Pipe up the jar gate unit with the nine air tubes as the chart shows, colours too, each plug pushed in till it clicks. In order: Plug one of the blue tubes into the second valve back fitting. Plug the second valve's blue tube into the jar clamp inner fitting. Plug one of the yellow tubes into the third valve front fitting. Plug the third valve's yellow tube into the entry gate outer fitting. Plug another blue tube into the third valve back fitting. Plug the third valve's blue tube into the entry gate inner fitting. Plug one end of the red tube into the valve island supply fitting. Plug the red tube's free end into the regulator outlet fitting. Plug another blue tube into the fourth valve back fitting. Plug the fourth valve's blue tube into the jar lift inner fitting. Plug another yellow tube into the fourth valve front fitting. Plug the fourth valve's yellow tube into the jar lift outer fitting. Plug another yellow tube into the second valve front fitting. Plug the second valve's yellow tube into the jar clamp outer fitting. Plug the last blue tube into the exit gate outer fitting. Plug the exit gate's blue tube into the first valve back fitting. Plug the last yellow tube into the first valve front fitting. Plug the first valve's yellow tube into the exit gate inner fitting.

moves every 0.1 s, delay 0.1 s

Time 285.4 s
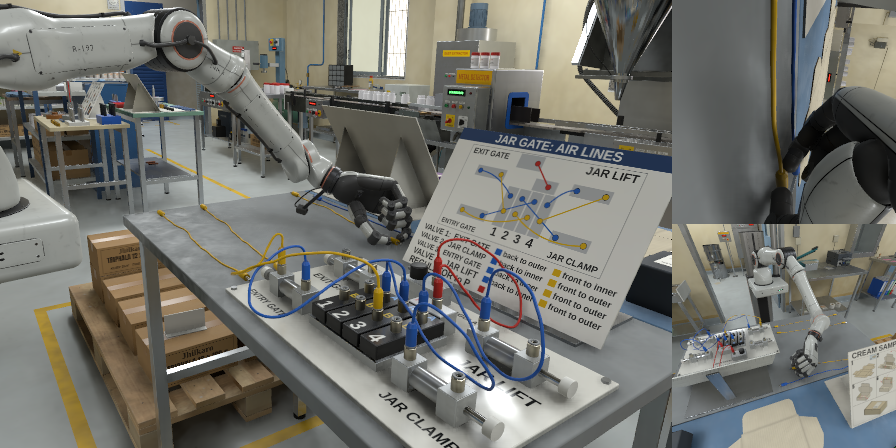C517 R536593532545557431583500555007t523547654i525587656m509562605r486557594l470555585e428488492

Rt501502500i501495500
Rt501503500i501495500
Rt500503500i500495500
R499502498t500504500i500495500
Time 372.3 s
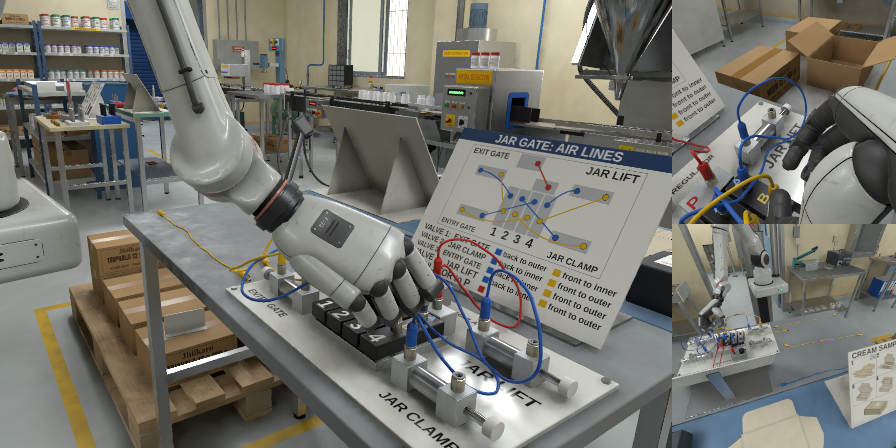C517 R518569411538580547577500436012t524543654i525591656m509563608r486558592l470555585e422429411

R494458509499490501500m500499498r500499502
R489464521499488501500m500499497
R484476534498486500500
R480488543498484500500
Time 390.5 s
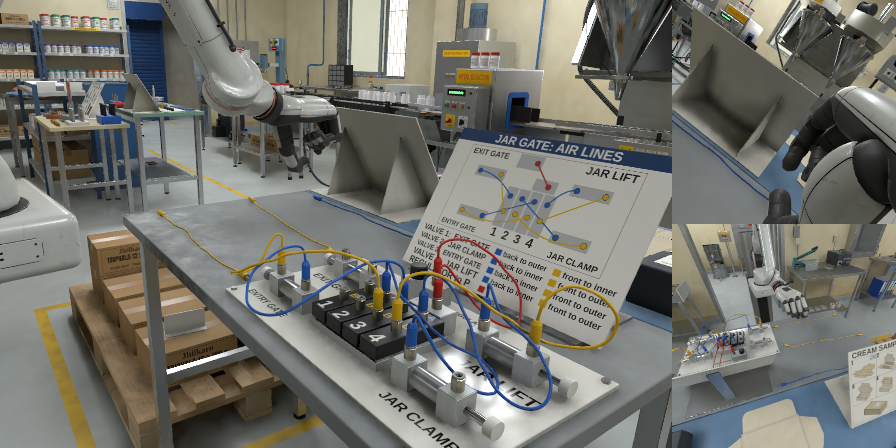C517 R487547533525588540560454566011t524544655i525590657m509561605r486557594l470556585e405422448

R477499547505503509500
R477499546504503510500
R477499547504503510500
R477499547504502510500
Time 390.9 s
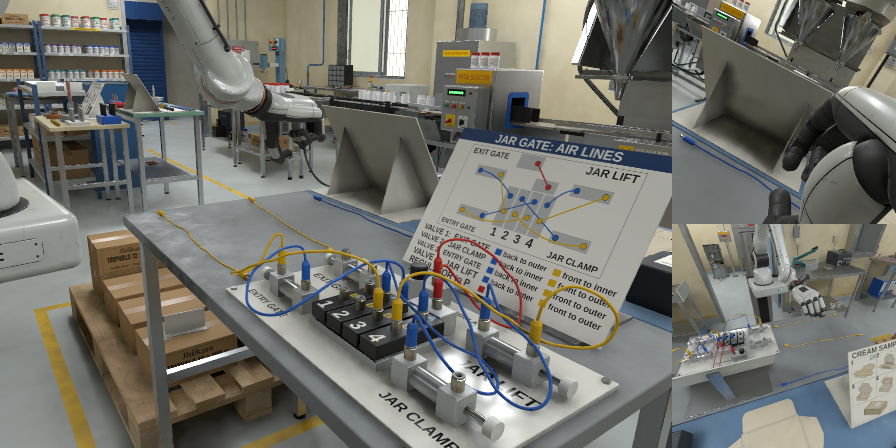C517 R477547554513589544570460560011t524544655i525590657m509561605r486557594l470556585e403424456

R477499546505502510500
R477499546505503509500
R477501547504503509500
R478505545504502510500
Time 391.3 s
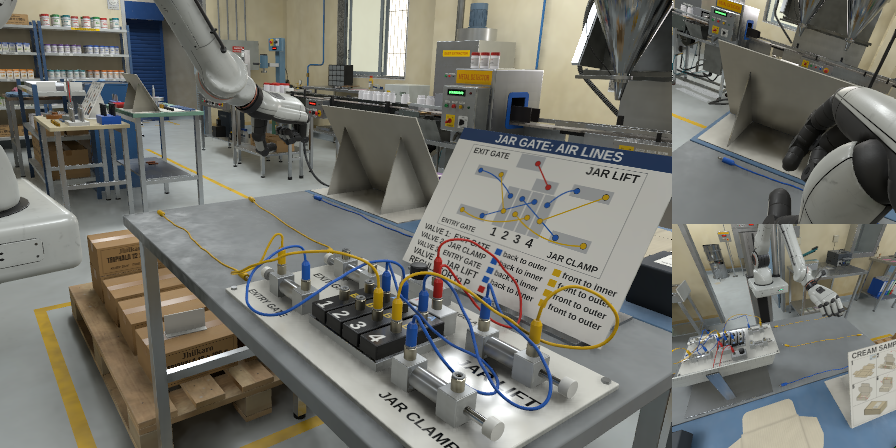C517 R466548576501587549578468554011t524544655i525590657m509561605r486557594l470556585e402428466

R478511544503502510500
R479520541502503510500
R481527538502504510500
R484536532501504510500
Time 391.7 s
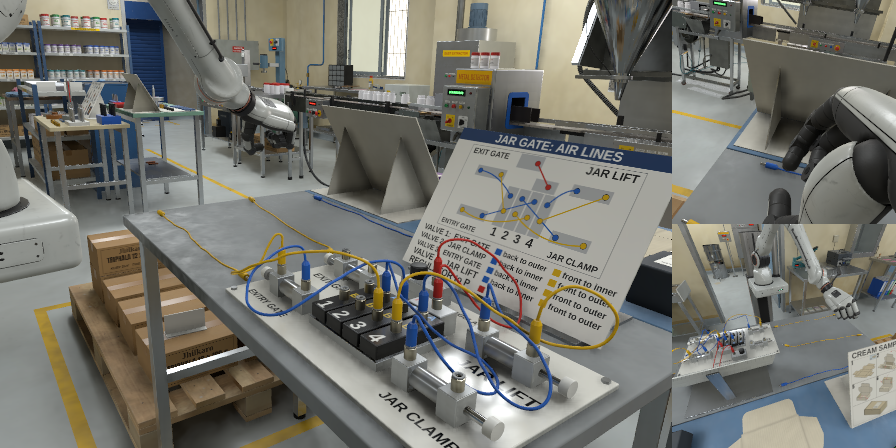C517 R455555599488584553585481549011t524544655i525590657m509561605r486557594l470556585e402439481

R487541527500504509500
R489545523499504509500
R491545519499504508500
R493538514500503506500
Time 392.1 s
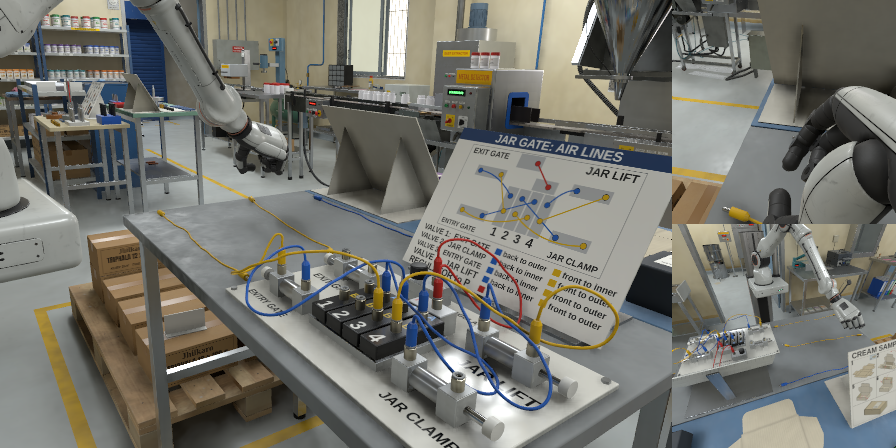C517 R449571610479583552589494545011t524544655i525590657m509561605r486557594l470556585e403451491

R495528510500501503500
R499514504
hold
R502498498
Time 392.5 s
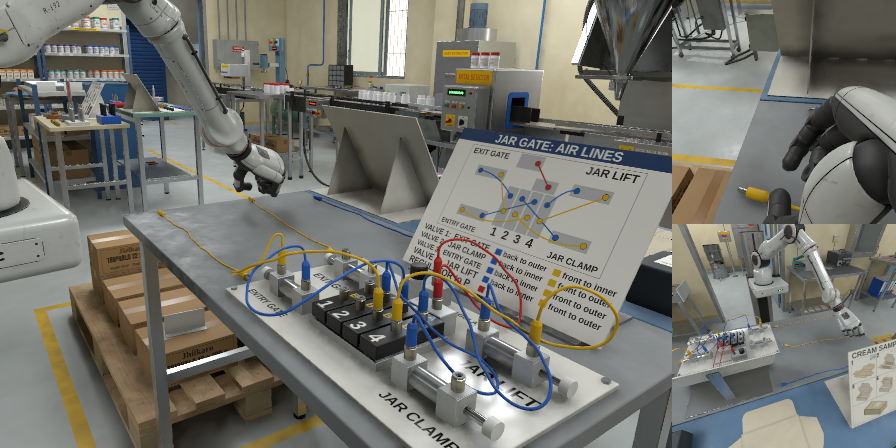C517 R446584616475582552590500543011t524544655i525590657m509561605r486557594l470556585e404461497

hold
hold
hold
R501499498
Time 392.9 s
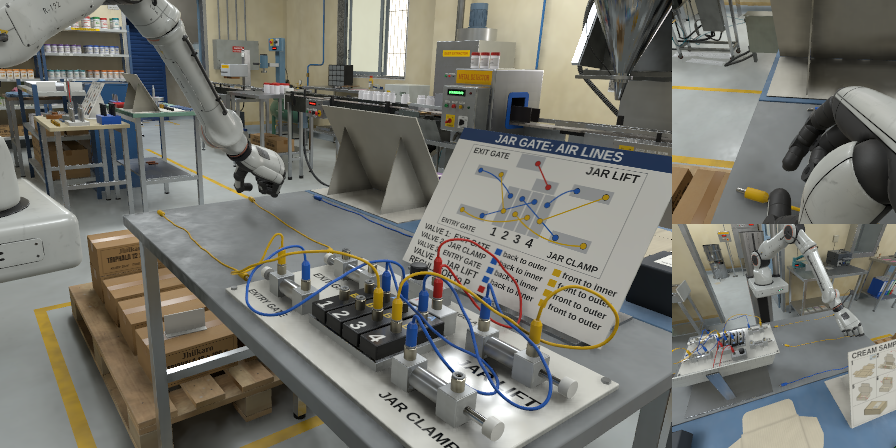C517 R446584615475582552590500543011t524544655i525590657m509561605r486557594l470556585e404461497

R501499497
hold
hold
hold
R492509512499500500500
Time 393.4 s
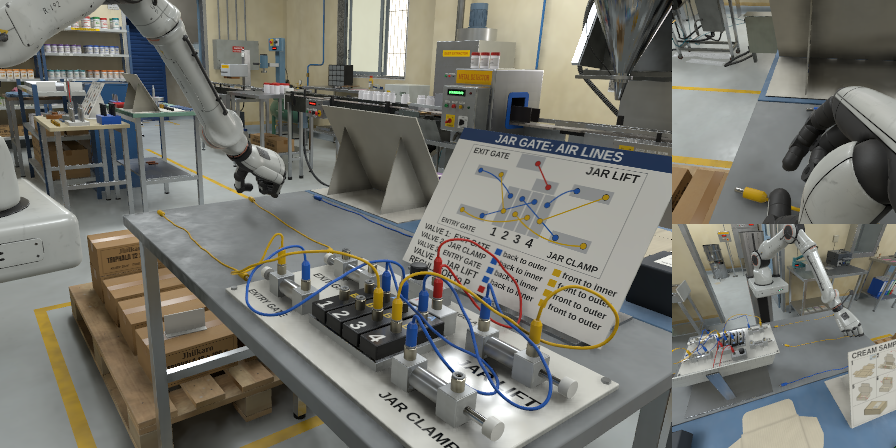C517 R446584615475582552590500543011t524544655i525590657m509561605r486557594l470556585e404461497

R485519524
R485521521499500500500
R493515509
R498509502
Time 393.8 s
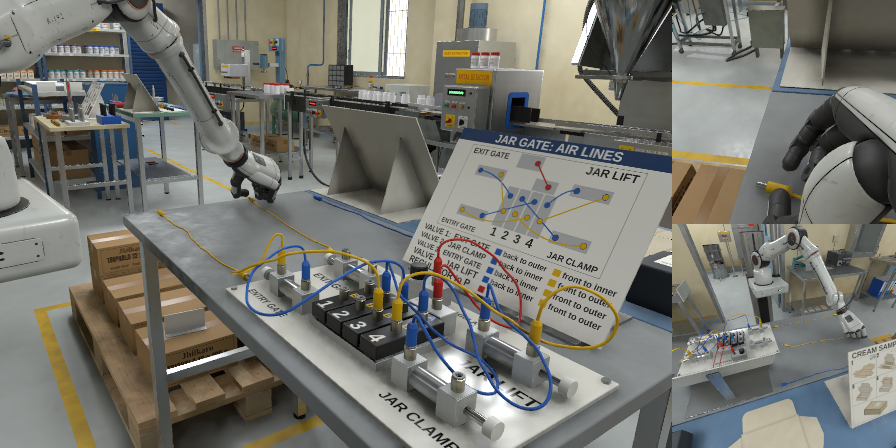C517 R442591622475583551590501543011t524544655i525590657m509561605r486557594l470556585e403469502

R499506500
R499504499
R499503499
hold
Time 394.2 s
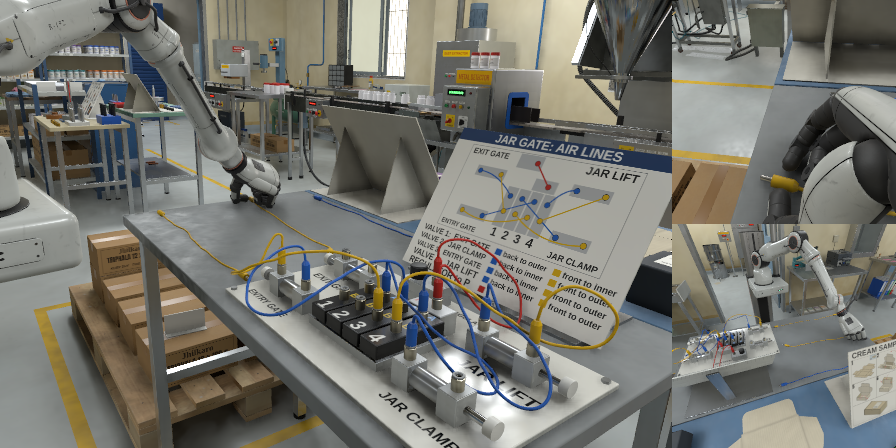C517 R442595623475582551590500543011t524544655i525590657m509561605r486557594l470556585e403472503

Ri500498499
Rt500502499i501496499m500500497r500500497l500500497
Rt500504498i501494498m500500495r500500496l501500496
Rt500501501i500499501m500500502r500500501l500500501
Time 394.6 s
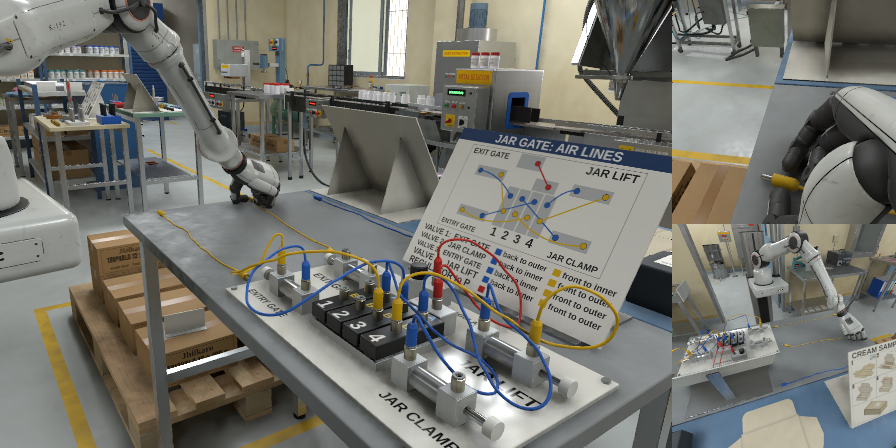C517 R442595623475582551590500543008t525545654i525587656m509561603r486557592l470556583e402472503

R500499498t499503501i500497501
Ri500497501
Rt499503500i500495500
Rt499504500i500495500
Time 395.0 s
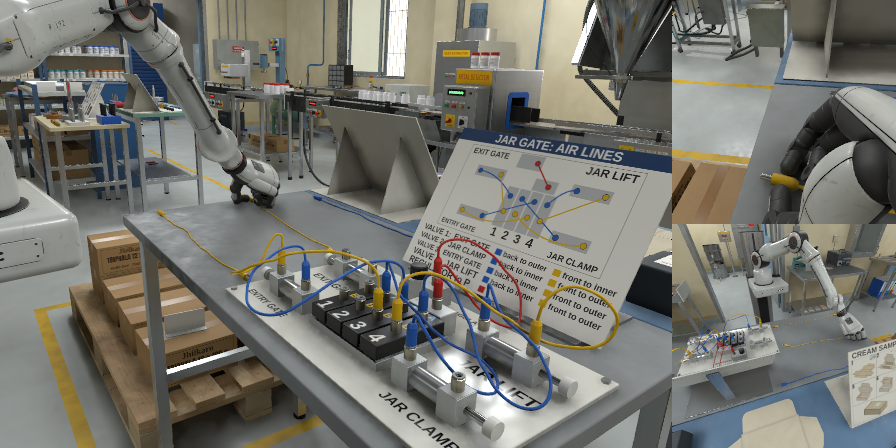C517 R442595623475582551590500543003t525548654i525584657m509561606r486557594l469556585e402472503

Ri501495500
Rt499503500i500499500
Rt500503499i501496498m500501499r500500499l501500499
Rt501511494i502488493m500500496r500500496l501500496
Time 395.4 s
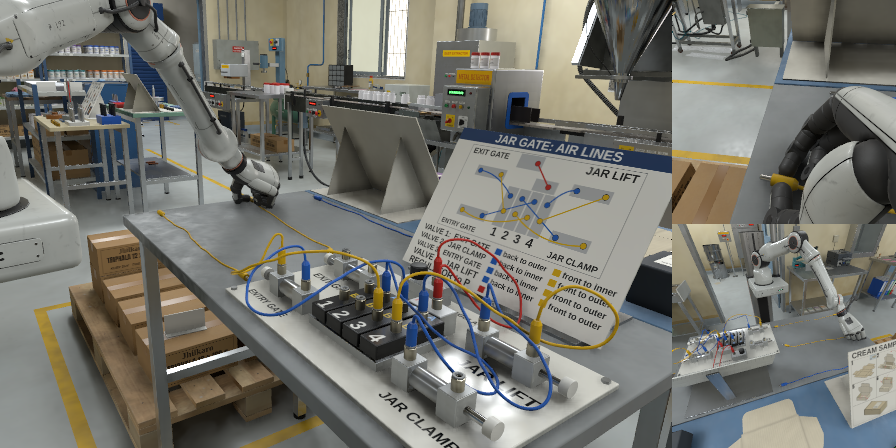C517 R442595623475582551590500543000t525551655i526581657m509561606r486557594l470556585e402472503

Rt502519490i504480488m500499495
R500498499t502520489i504480487m500500495r500500496l501501496
R500493499t502520490i504481489m500500495r500500496l501501496
R500486498t502519491m500500495r500500496
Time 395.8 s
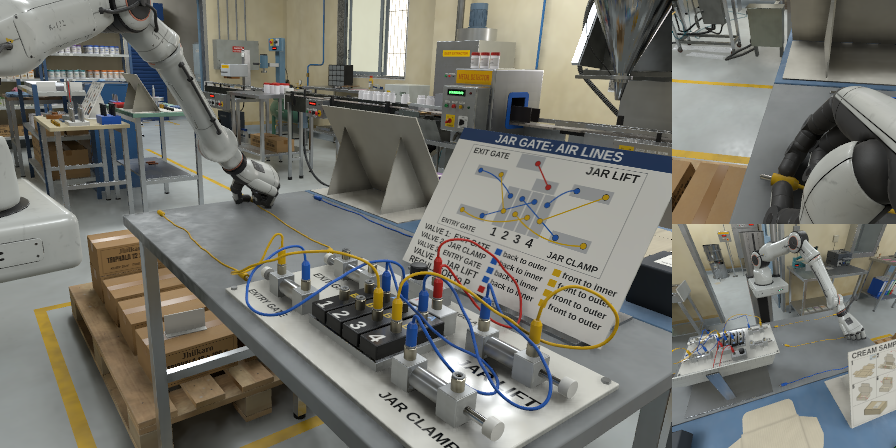C517 R442595623475582551590501543000t525552654i527579656m509561600r486557589l470556580e402472503

R501473497501499498500t502515493i503485492m500500496r500501496l500501497
R501461495501497495500t501511495i502490495m500500496r500501496l500501497
R502450494502495492500m500500496r500501496l500501497
R502447492502493490500t501513493i499487493m500500496r499501496l500501497
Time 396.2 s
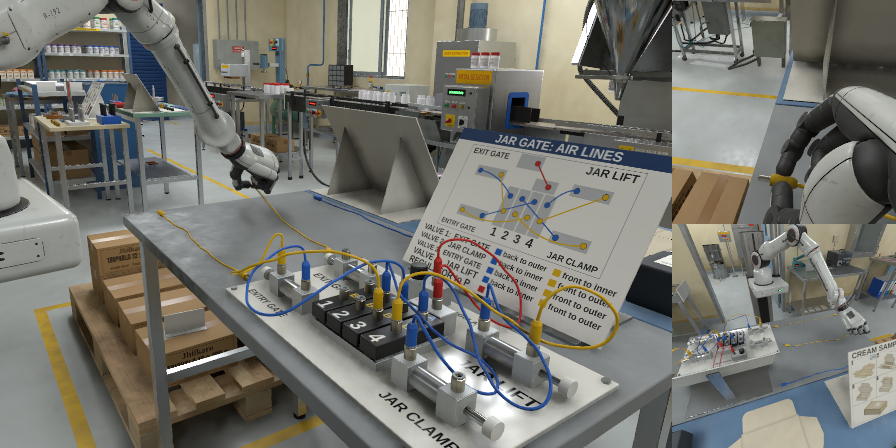C517 R442582622478583552589495545000t525552654i528579656m509561594r486558584l470558576e401464500

R504447488501493488500t503516492i502485492m500501497l500501497
R506448483500493488500t503518490i503483490m500502498r499502498l500501498
R509455473499493488500t504520489i504481489m500502498
R513464464497494487500t503522488i501479487r500502499
